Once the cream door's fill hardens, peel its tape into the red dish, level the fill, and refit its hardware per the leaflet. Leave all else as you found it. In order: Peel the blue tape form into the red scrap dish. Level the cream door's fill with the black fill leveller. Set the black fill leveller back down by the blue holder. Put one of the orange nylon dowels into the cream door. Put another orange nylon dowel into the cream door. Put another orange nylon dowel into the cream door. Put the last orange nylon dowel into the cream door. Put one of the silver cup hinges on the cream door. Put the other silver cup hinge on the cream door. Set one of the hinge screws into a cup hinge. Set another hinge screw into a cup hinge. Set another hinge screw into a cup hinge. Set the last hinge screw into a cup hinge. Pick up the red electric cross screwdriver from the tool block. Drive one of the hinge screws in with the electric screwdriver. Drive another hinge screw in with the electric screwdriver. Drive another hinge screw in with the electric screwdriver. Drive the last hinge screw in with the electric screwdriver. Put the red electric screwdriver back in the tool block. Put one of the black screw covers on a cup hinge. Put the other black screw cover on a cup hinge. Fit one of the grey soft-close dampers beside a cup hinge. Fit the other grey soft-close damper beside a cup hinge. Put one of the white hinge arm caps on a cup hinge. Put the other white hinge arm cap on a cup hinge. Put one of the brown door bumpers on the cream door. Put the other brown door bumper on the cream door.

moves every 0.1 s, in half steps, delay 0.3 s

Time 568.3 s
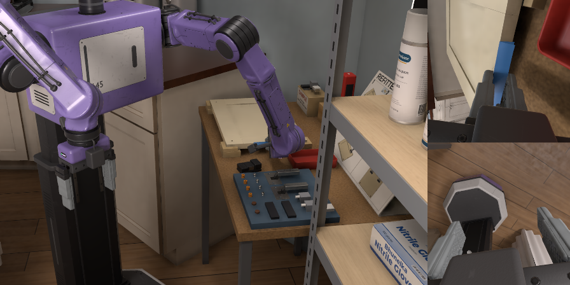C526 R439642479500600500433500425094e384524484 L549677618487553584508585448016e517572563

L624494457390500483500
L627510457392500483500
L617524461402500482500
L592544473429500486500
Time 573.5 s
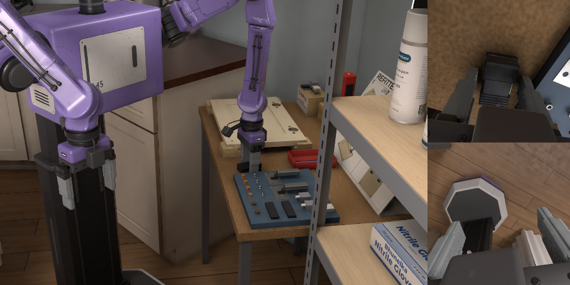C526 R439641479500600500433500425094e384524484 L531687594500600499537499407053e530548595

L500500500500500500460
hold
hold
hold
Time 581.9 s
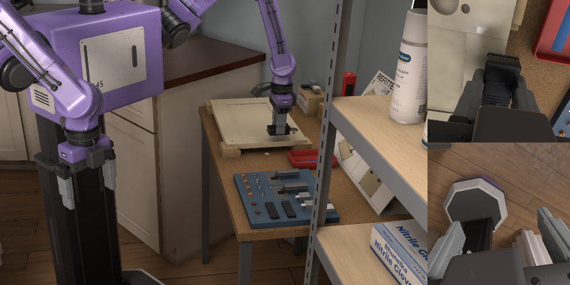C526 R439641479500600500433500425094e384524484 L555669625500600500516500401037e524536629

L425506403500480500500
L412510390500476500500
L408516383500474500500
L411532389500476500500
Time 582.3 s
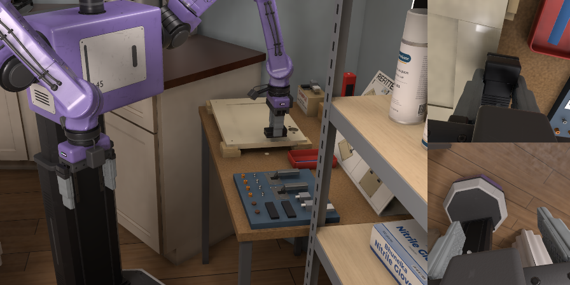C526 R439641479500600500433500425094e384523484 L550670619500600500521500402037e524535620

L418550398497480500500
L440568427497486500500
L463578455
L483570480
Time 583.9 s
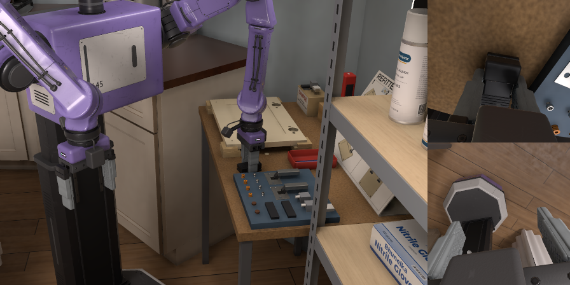C526 R439642479500600500433500425094e384524484 L531687594500600499538499407047e530548595

hold
hold
hold
L500474500
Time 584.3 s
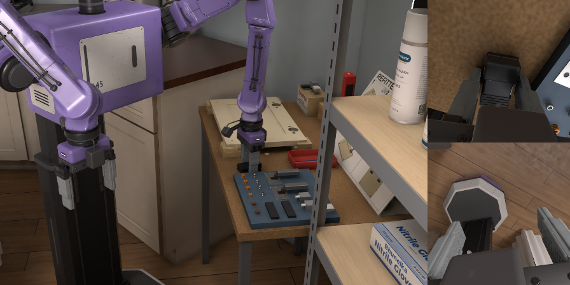C526 R439641479500600500433500425094e384524484 L531687594500600499538499407045e530548595

L499446493500500500497
L498420467500502500500
L497410438500506500493
L495424402503514500500
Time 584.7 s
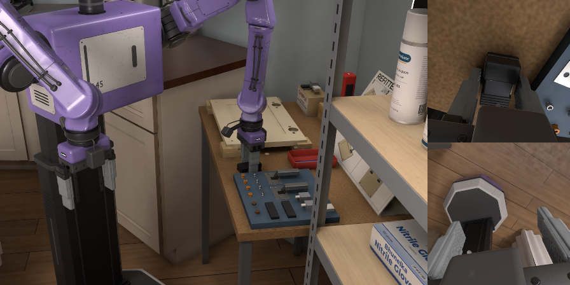C526 R439642479500600500433500425094e384524484 L531685594500600499538499407045e528545596

L494446378503520500494
L492470363501524501500
L494486356501524501494
L492498354500524500500
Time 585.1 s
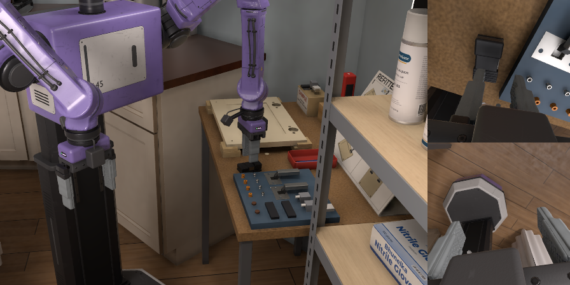C526 R439641479500600500433500425094e384524484 L531673585500600499534499406029e516534589

L492506360500524500500
L493518385499518501500
L494528415499512501500
L496526451
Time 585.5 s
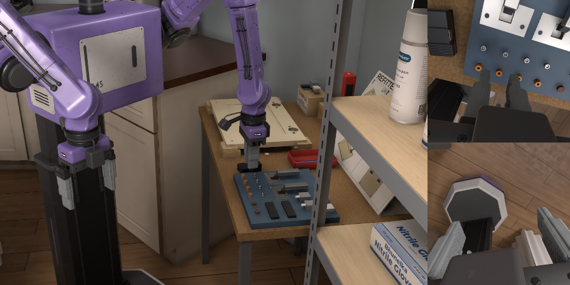C526 R439641479500600500433500425094e384523484 L530670563500600501522501402023e508536577

L499518476
hold
hold
hold
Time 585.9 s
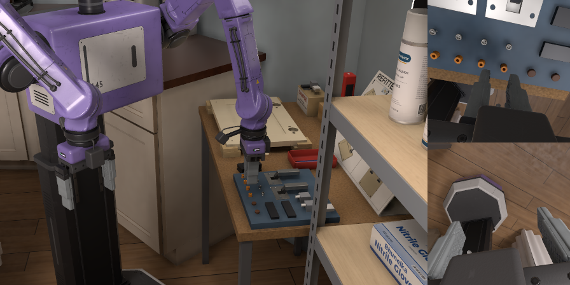C526 R439642479500600500433500425094e384524484 L529674550500600501516501401023e507541570

hold
L500518500
L500536500
L500550500
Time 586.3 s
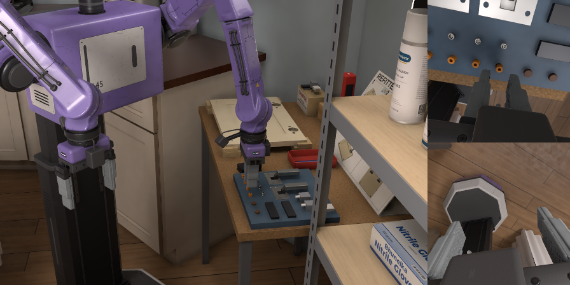C526 R439641479500600500433500425094e384524484 L529674549500600500516500401023e507541570

L501552499
L501540499
L500526500
hold
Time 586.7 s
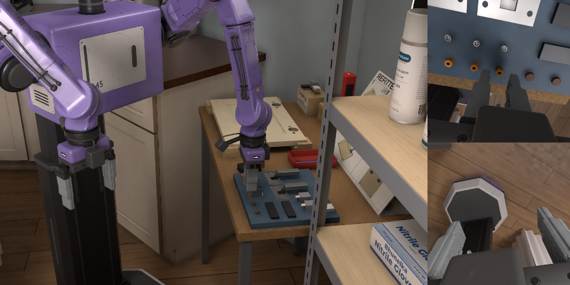C526 R439641479500600500433500425094e384524484 L529679549500600500516500401023e509546568

hold
L500502500
L500502500500500500492
hold
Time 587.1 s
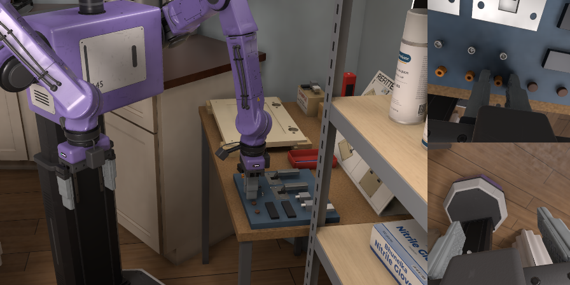C526 R439641479500600500433500425094e384524484 L529684549500600500516500401023e510549567

L500500500500500500492
hold
L500500500500500500496
hold
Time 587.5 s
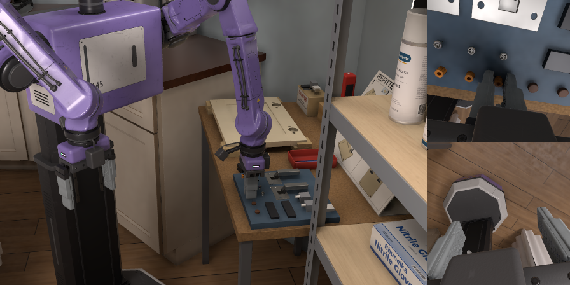C526 R439642479500600500433500425094e384524484 L529684549500600500516500401010e510549567

hold
hold
L501472504500500500497
L504446510500500500497
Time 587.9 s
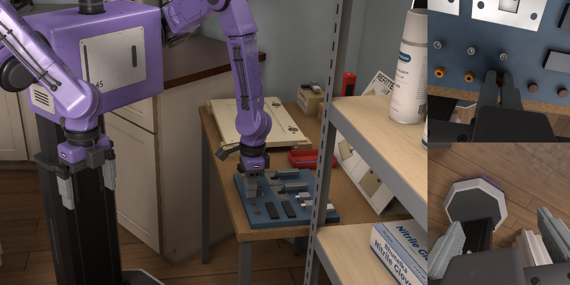C526 R439641479500600500433500425094e384524484 L529684549500600500516500401009e510549567

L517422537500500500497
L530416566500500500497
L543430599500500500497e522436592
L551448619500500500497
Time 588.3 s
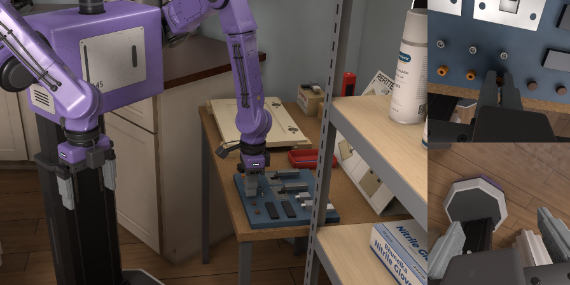C526 R439642479500600500433500425094e384524484 L529679550500600500515500401009e509544570

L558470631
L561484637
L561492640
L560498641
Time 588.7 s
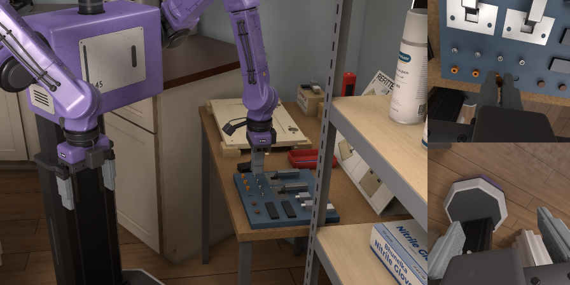C526 R439642479500600500433500425094e383524484 L536669564500600500515500401009e513535584

L560500641
L560502641
L561500640
L563500641
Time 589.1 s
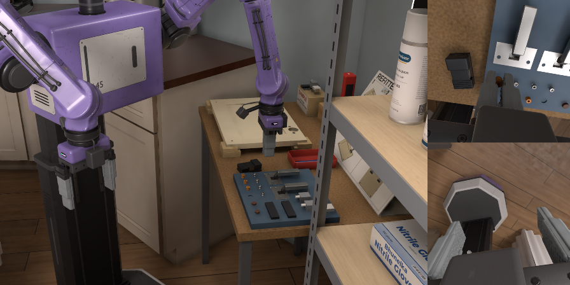C526 R439642479500600500433500425094e383524484 L545667585500600500516499401009e520534600

L563500641
L563502641
L563502641
L561502640
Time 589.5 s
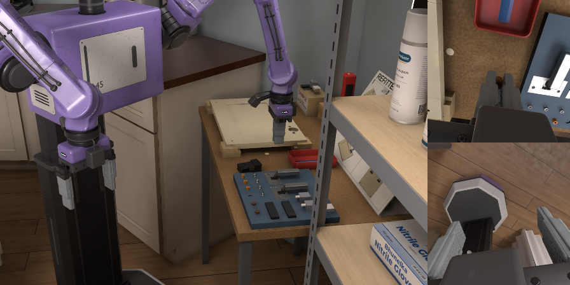C526 R439641479500600500433500425094e383524484 L555667606500600500515500401009e524535616

L558510637
L556520629
L541538595
L526550559
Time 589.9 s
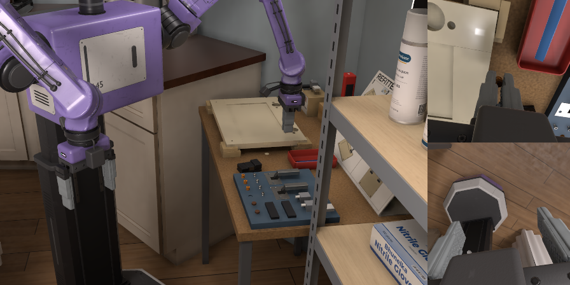C526 R439641479500600500433500425094e383524484 L565668627500600499516499401009e525539631

L511544528
hold
L501510501500500500500
hold
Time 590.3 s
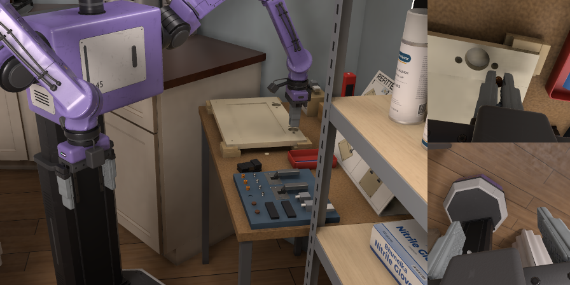C526 R439641479500600500433500425094e383524484 L571673641500600500515500401009e529546639

hold
hold
L501504499
L500506497
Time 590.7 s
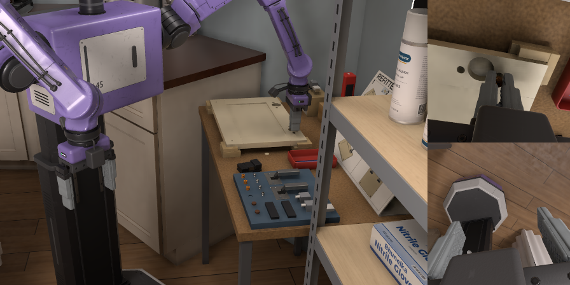C526 R439641479500600500433500425094e383524484 L571675642500600500516500401009e529548639

L500508497
L500510497
L500510500
L500510500e504510507
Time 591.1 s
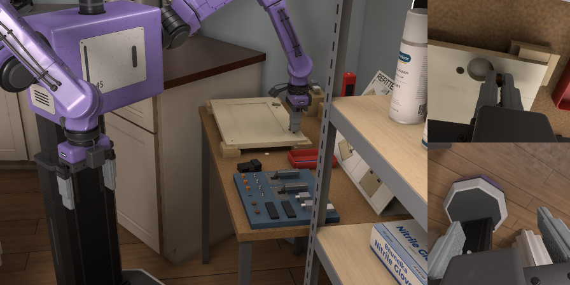C526 R439641479500600500433500425094e383524484 L571676642500600500516500401009e530548639

L500510500
L500508500
L500506500
hold
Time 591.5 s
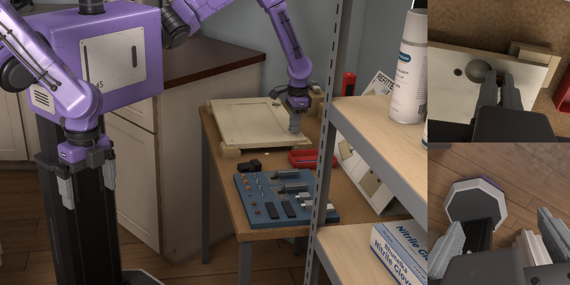C526 R439641479500600500433500425094e384524484 L571677642500600500515500401009e530549639

hold
L500500500500500500510
L500500500500500500507
L500498500
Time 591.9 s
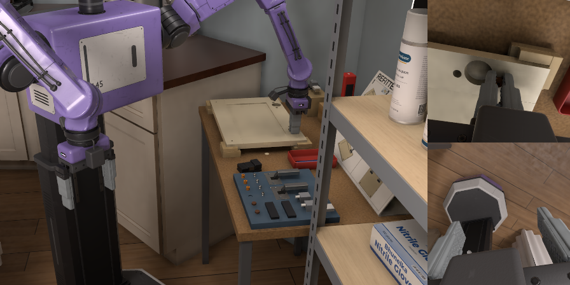C526 R439641479500600500433500425094e384524484 L571678642500600500516500401009e530550640

hold
hold
hold
hold
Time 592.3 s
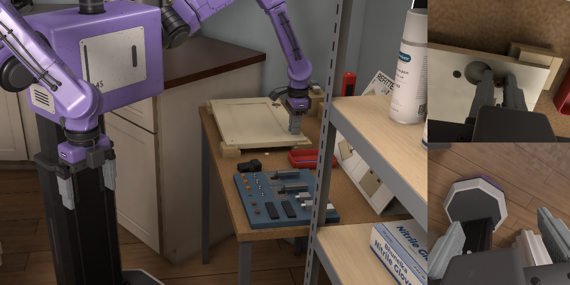C526 R439641479500600500433500425094e384524484 L571678642500600500516500401016e530550640

L500492500
L500484500
L499482499
L497486500
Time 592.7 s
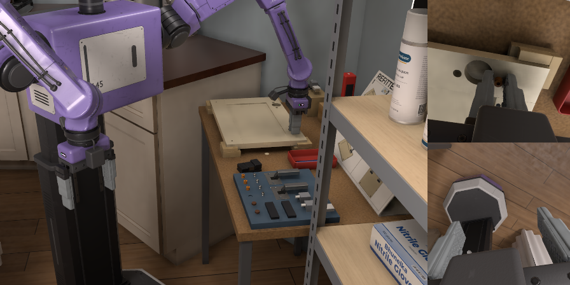C526 R439641479500600500433500425094e384524484 L571678642500600500516500401016e530550640

hold
hold
hold
L500500500500500500484
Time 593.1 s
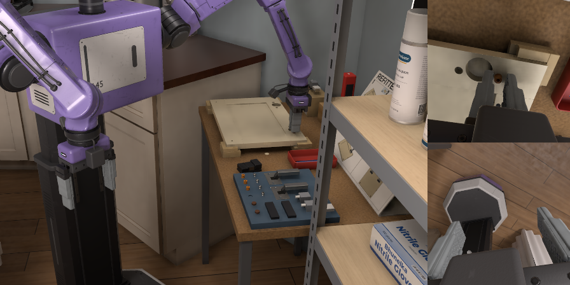C526 R439641479500600500433500425094e384524484 L571676642500600500516500401016e529548640

hold
hold
hold
hold
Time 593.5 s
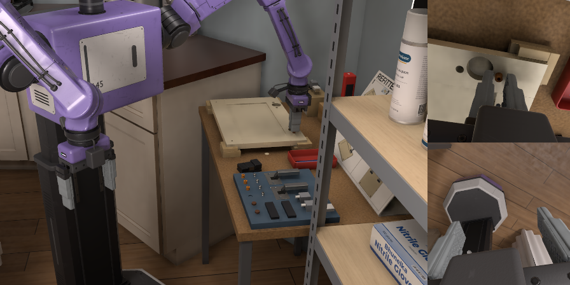C526 R439641479500600500433500425094e384524484 L571675642500600500516500401000e529548640

L500506500
L500512500
L500516500
L500514500
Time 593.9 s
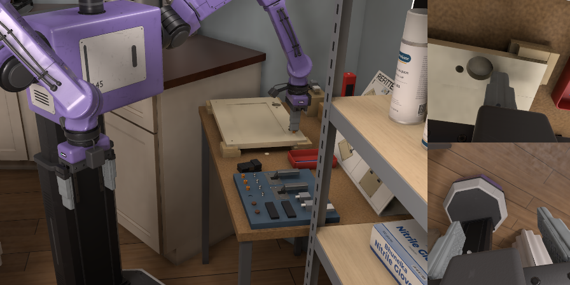C526 R439641479500600500433500425094e384524484 L571675642500600500516500401000e529548640

L500514500
L500516500
L500516500
L500518500
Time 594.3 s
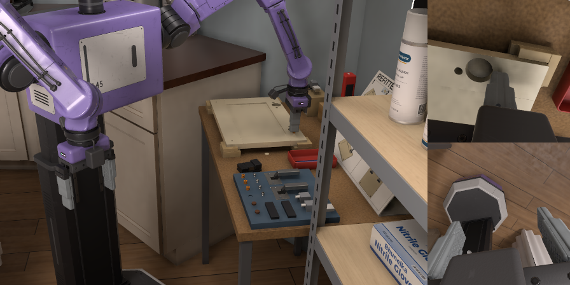C526 R439641479500600500433500425094e384523484 L571677642500600500516500401000e530549639

L500520500
L501522501
L501522501
hold
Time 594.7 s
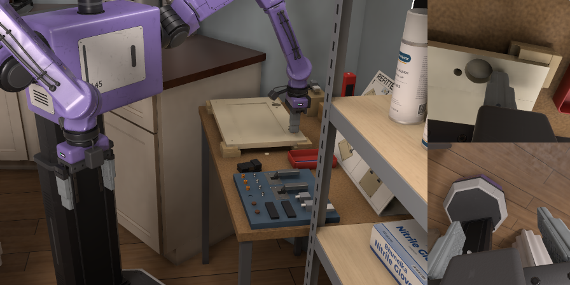C526 R438642479500600500433500425094e384523484 L571678642500600500516500401000e530550639

hold
hold
hold
L500490500
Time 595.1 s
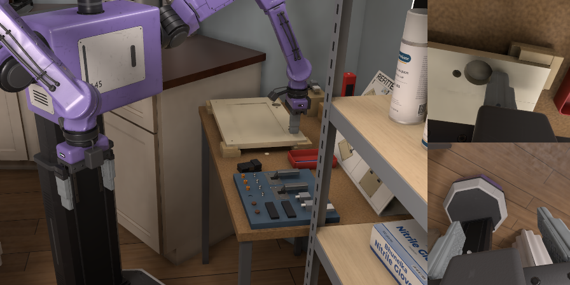C526 R438642479500600500433500425094e384523484 L571678642500600500515500401000e531551640

L497464494500500500510
L483448463500500500506
L463440427500500500505
L444456394
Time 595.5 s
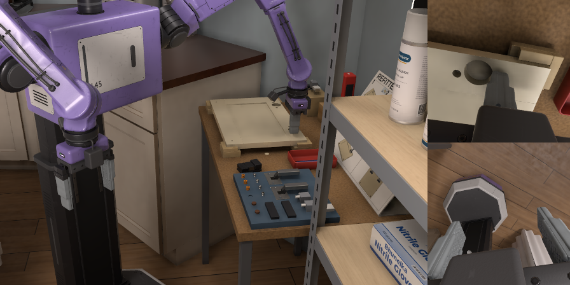C526 R439642479500600500433500425094e384524484 L571678642500600500516500401000e530549639

L435474376500500500503
L432492370
L432500367500500503503
L429502367
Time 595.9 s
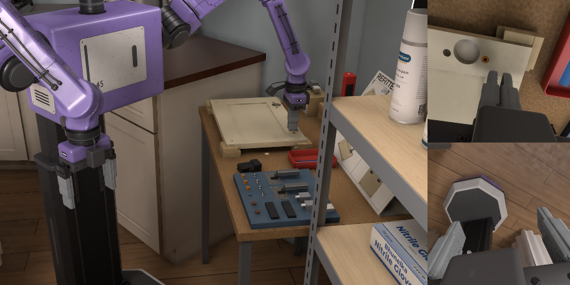C526 R439641479500600500433500425094e384523484 L566670631500600500516500401007e527540630

L427500366499500501503
L427498366
L427500366
L430500366
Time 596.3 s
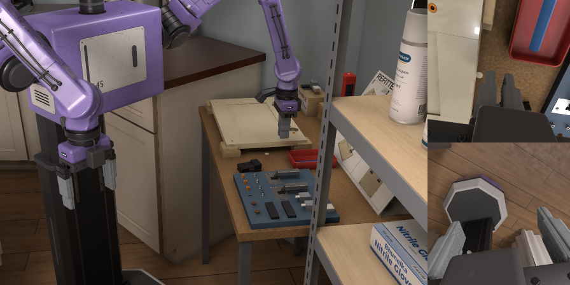C526 R439641479500600500433500425094e384523484 L556670611500600500516500401013e525536614

L430502366500500500505
L430500366
L429500364499500501503
L429502367499500501500
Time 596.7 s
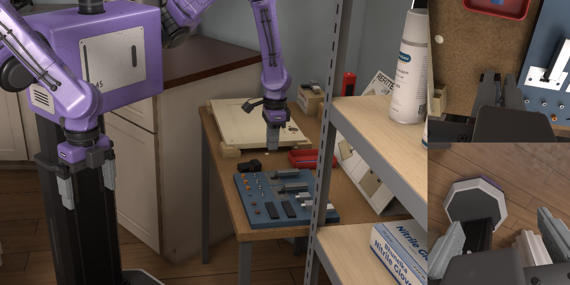C526 R439641479500600500433500425094e384523484 L545670591500600500516500401019e520535598

L432508373
L446520396
L460528424
L476526456
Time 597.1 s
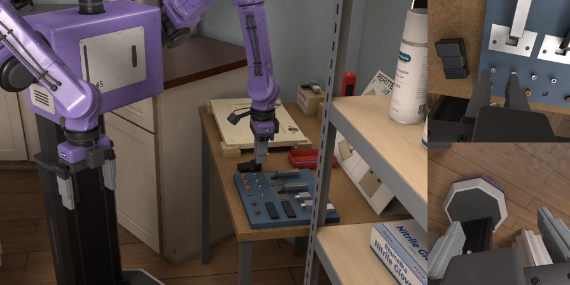C526 R439641479500600500433500425094e384523484 L534670570500600501516501401021e512535582

L489518477
hold
L500502497
hold
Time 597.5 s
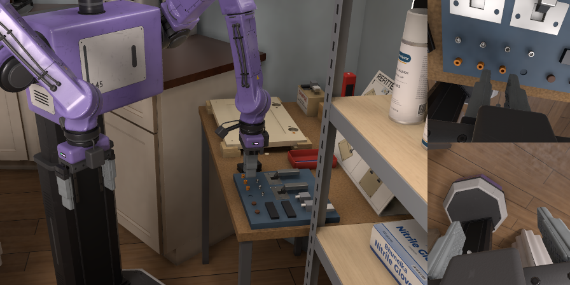C526 R439642479500600500433500425094e384523484 L528674559500600501516501401021e509539575

hold
L500518500
L500536500
L500550500
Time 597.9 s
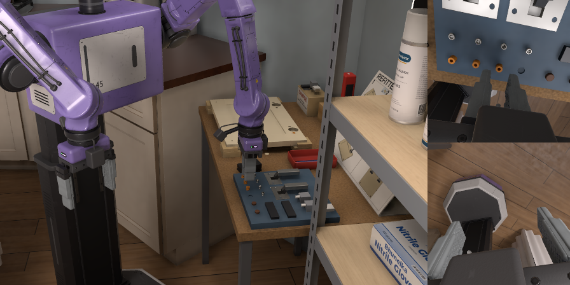C526 R439641479500600500433500425094e384524484 L528674558500600500516500401021e509539574

L501552499
L501540499
L500526500
L500514500
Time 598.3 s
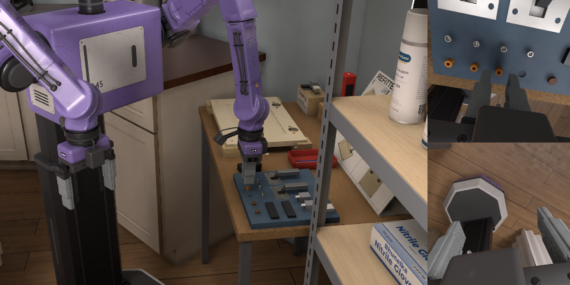C526 R439641479500600500433500425094e384524484 L528679558499600500516500401021e512544572

hold
hold
L499500501500500500492
hold
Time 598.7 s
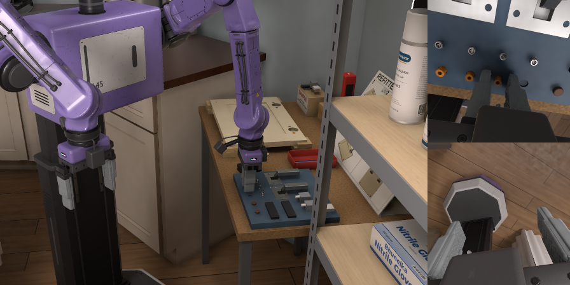C526 R439641479500600500433500425094e384524484 L528683558500600500516500401021e513547571

L499500501500500500495
L500500500
L500500500500500500497
hold
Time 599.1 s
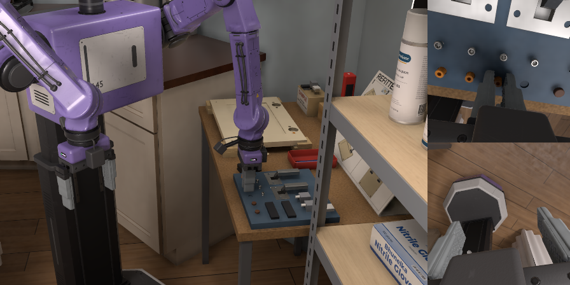C526 R439642479500600500433500425094e384524484 L528684558500600500516500401010e513547571

L500500500500500500497
L500500500500500500497
L500500500500500500497
L500500500500500500497
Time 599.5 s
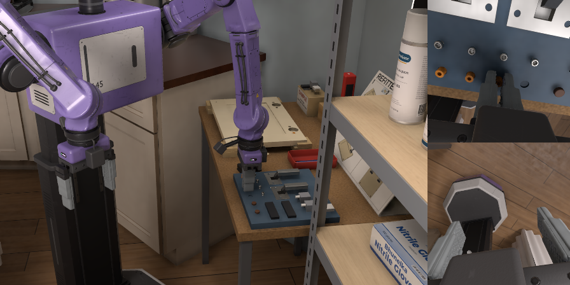C526 R439642479500600500433500425094e384524484 L528684558500600500516500401009e513547571

L500500500500500500497
L500500500500500500497
L500500500500500500497
L501494501500500500497
